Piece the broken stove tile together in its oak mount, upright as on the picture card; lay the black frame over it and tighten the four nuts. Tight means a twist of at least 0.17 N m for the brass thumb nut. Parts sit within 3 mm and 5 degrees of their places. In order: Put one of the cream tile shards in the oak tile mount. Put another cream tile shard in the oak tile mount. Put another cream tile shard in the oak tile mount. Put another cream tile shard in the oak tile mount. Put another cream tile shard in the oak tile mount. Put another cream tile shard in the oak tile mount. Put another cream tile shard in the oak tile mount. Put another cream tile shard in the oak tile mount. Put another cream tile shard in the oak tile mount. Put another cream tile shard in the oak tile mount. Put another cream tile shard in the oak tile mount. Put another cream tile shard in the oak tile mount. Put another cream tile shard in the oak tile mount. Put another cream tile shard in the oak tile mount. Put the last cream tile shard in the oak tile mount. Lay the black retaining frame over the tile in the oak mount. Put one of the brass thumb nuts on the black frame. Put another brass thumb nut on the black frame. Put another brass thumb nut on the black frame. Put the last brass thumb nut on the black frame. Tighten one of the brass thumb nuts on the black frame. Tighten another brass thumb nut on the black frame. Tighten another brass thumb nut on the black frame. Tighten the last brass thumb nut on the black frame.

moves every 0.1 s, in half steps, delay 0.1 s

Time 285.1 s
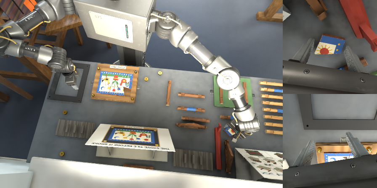C570 R401766370500600500489500599071e348669373 L635791298499600500439500579069e598696345

hold
L500498500500500500478
hold
hold
hold
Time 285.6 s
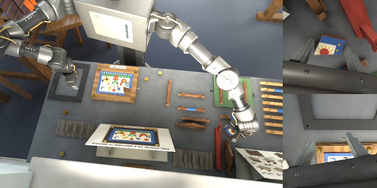C570 R401766370500600500489500599071e348669373 L635791298499600500439500579061e598696344

hold
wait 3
L500478500
L498454500500498500500
L490416501500494500500
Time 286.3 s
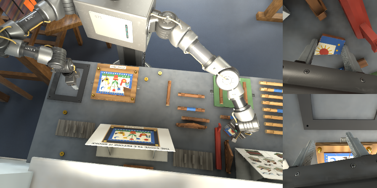C570 R401766370500600500489500599071e348669373 L635790298499600500439500579056e599696345

L474392503500488502500
L439390504500472504500
L405406506499458506500
L380428512500450504500
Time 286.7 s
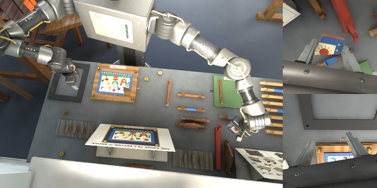C570 R401766370500600500489500599071e348669373 L629771298499600499431500573056e605683351

L369446519500446504500
L363464526500446502500
L360476530502446500500
L360488536504446498500e495488493
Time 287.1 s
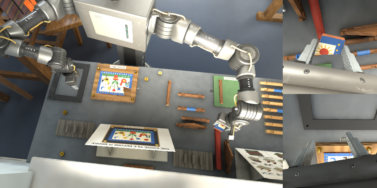C570 R401766370500600500489500599071e348669373 L605760301498600497410499544056e612681362

L361496542506446499500e484480476
L361502546506446499500e477474465
L362506552506446497500e465474450
L363510556507446495500e456476439
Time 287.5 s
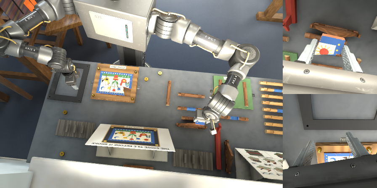C570 R401766370500600500489500599071e348669373 L578758309501600499400501509056e610678358

L363512560504446496500e439470429
L367516563504444496500e431468425
L369516565502444496500e420474419
L370520567502444496500e402486414
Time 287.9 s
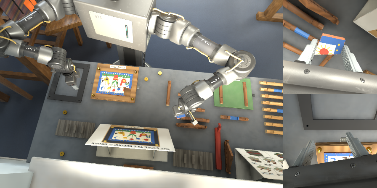C570 R401766370500600500489500599071e348669373 L552761320504600502404504473056e599672345

L370522567502444496500e385492410
L370522569502444496500e366498412
L370524569500446496500e352504416
L370524571501446494500e331512426
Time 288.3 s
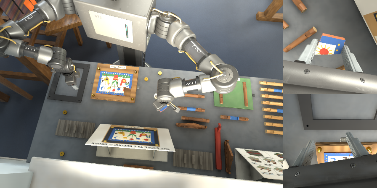C570 R401766370500600500489500599071e348669373 L527764332506600504421507439056e577669328

L372522571499446494500e323512440
L374520571497446494500e313518459
L376520570497444494500e317518477
L380520568496444496500e325518496
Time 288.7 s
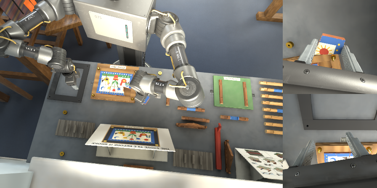C570 R401766370500600500489500599071e348669373 L502769346509599505449509414056e541672316

L389520567496446498500
L416528556496456498500
L444540540496468500500
L476546522498484500500
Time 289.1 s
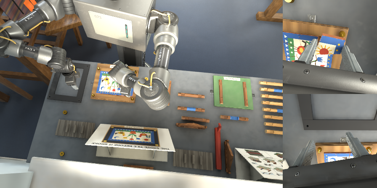C570 R401766370500600500489500599071e348669373 L480774359510599506482508402056e510676317

L495540510
L502524502
hold
hold
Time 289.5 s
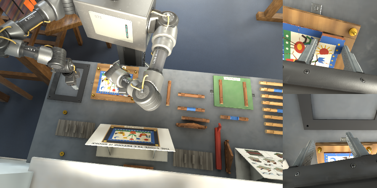C570 R401766370500600500489500599071e348669373 L477781362510599506489507401056e505684317

hold
L502500500
L500504498
L500506498
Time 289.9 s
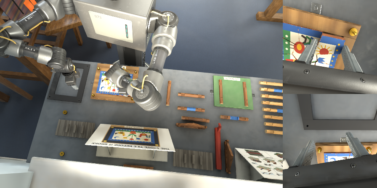C570 R401766370500600500489500599071e348669373 L477781362510599506489507401056e505685317

L500508500
L500508500
L498506500
L498504500498500504500
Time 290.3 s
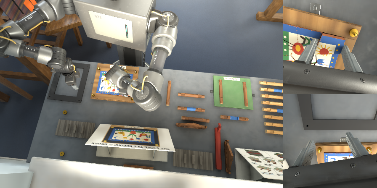C570 R401766370500600500489500599071e348669373 L477783362510599506489507401056e505686317

L498504500495500510500
L500506502493500511500
L500506504493500511500
L500506504493500509500
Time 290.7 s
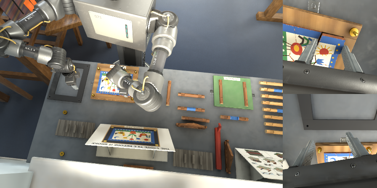C570 R401766370500600500489500599071e348669373 L477784362505600503489504401056e506687317

L500506502495500508500
L502506500
L502504498
L502502498500500500514
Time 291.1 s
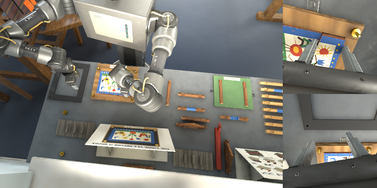C570 R401766370500600500489500599071e348669373 L477785362500600500489500401056e507690317

L500500498500500500507
L500500500
hold
hold
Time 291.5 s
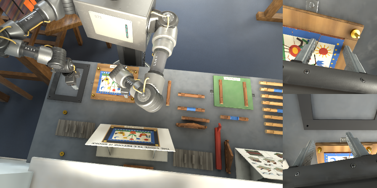C570 R401766370500600500489500599071e348669373 L477786362500600500489500401064e507690317

hold
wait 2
R485502505498488500479 L500478500
R467506511496472500500 L507458495
R436510518494448501500 L533446475502500498500
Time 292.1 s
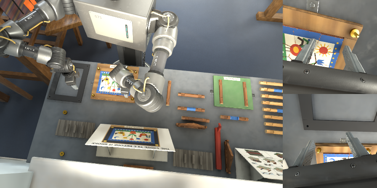C570 R400766370500600499484501599071e347669374 L477783362500600500489500401063e507689317

R413514523492430503500 L565448452505500494500
R399518528489418507500e410520595 L597462434507502495500e650450487
R394518529489412509500 L616478428506502497500
R392518531489408511500 L626484431504502498500
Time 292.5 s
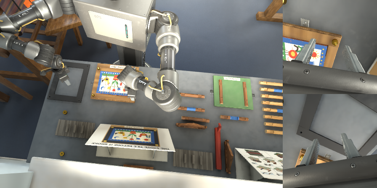C570 R382769375499600493440505580050e332673388 L491774352503600503488503401063e525678314

R394518531489410511500 L627482435500502498500
R403516528491420511500 L629478439
R417514524491432511500 L629476441496502500500e664482567
R442510514493450509500 L632478445e657482581
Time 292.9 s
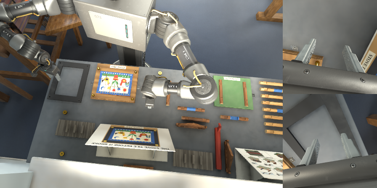C570 R362772381498599485406503534050e316679415 L516771339503600503487504401063e562674320

R463506510495466508500 L636478448496500502500
R479502504 L636478448496500502500
R494500501500494502500 L634480449496500502500
L634482449496498504500
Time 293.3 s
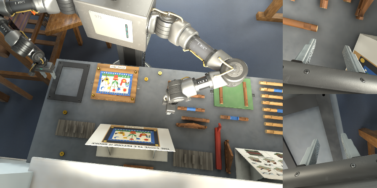C570 R355774382498598482401500514050e312682429 L543766328501600501486501401063e592673338

L634484451496498504500
R500500500 L635492454
L637498460498498500500
L624506469
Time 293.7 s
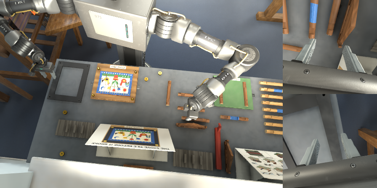C570 R355774382498598482401500513050e312682428 L569764319499600499487499401063e610678358

L609510477500498498500
L582510486
L555506490500498496500
L527502493
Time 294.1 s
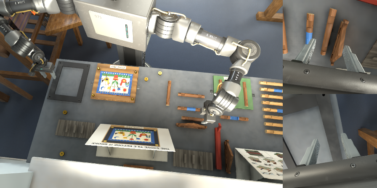C570 R355774382498598482401500513050e312682429 L589766315498600500489500401063e615682367

hold
hold
hold
hold
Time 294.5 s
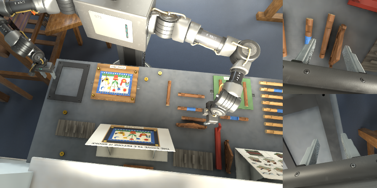C570 R355774382498598482401500513050e312682428 L591766315500600500489500401063e615683368

R500522500
R498548500
R498570502500498500500
R498576502e503536490
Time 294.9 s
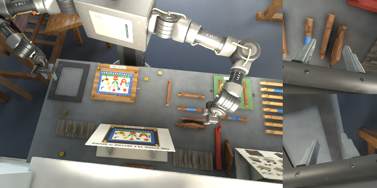C570 R355780382498598483401500513050e313684428 L591766315500600500489500401063e615683368

R498568502
R500550500
R500526500
R500510500
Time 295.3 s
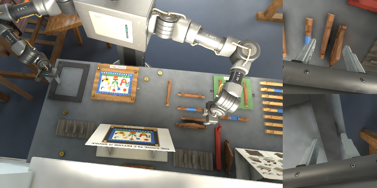C570 R355792383498598483401500512050e313691426 L591766314500600500489500401063e615683367

hold
R500500500500500500475
hold
hold
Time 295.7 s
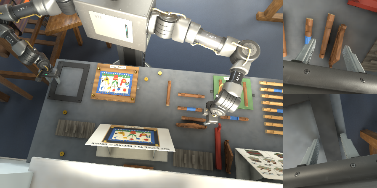C570 R355792382498598482401500512040e313692426 L591766314500600500489500401063e615683367

hold
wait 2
R502480504
R503458508
R513424511500496500500
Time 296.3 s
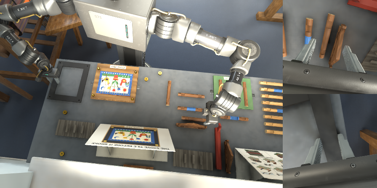C570 R355791383497598482401500512037e313691426 L591766314500600500489500401063e615683367

R531404509502488500500
R567416495504470500500
R603446476506456503500e543458374
R626476465506446503500e567472336 Le500494498
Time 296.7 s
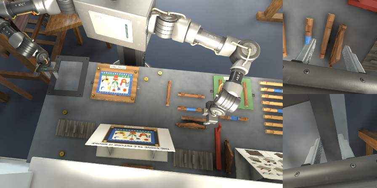C570 R361775384499598483400499503037e314683423 L591766315500600500489499401063e615683367

R633492459506442501500e588484330
R637496458506440499500e596496349
R635502462504440498500e607502364
R633498461502442496500e610500385
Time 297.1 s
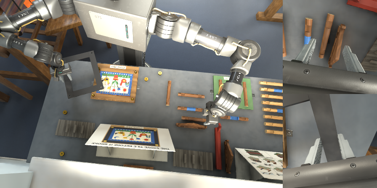C570 R387773376503599487406498465037e330679390 L591766314500600500489500401063e615682367

R635498460502442496500
R635500460502442496500
R635498458500442496500
R633498459498442496500
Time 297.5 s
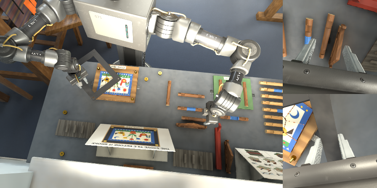C570 R413773368508599491428500430037e352680369 L591766314500600500489500401063e615682367

R633498459499442494500e610504449
R633500459499442494500
R629498461499444494500
R614502466499450494500
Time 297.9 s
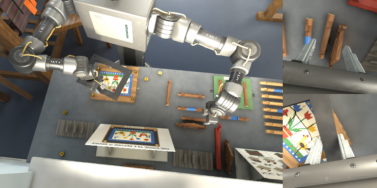C570 R439773359513599495462500408037e374681358 L591766314500600500489500401063e615682367

R591508473499462494500
R556520484498478496500
R527526493498490498500
R506520497
